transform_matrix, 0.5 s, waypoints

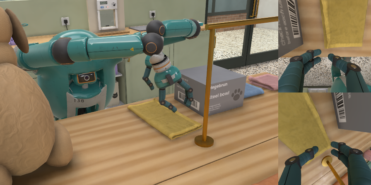R 612 196 81, 15 38 -91, 27 87 41, 32, tips 0 -25 146, 12 24 147, -12 24 147. L 392 228 73, 0 0 -100, -7 -100 0, 17, tips 0 17 145, 12 -17 146, -12 -17 147. Camera 1281 -291 463, -83 41 -38, 45 89 -3
right matrix: -0.951 0.269 0.153 0.612 0.308 0.873 0.378 0.196 -0.032 0.406 -0.913 0.081; gripper: 0.032; thumb: 0.000 -0.025 0.146; index: 0.012 0.024 0.147; middle: -0.012 0.024 0.147
left matrix: 0.998 -0.066 -0.001 0.392 -0.066 -0.998 0.002 0.228 -0.001 -0.002 -1.000 0.073; gripper: 0.017; thumb: 0.000 0.017 0.145; index: 0.012 -0.017 0.146; middle: -0.012 -0.017 0.147

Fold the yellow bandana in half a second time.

right matrix: -0.728 0.680 0.093 0.540 0.686 0.717 0.124 0.166 0.018 0.154 -0.988 0.089; gripper: 0.034; thumb: 0.000 -0.026 0.146; index: 0.012 0.025 0.147
left matrix: 0.999 -0.048 -0.004 0.344 -0.048 -0.999 0.009 0.284 -0.004 -0.009 -1.000 0.104; gripper: 0.020; thumb: 0.000 0.019 0.145; index: 0.012 -0.018 0.147; middle: -0.012 -0.018 0.147
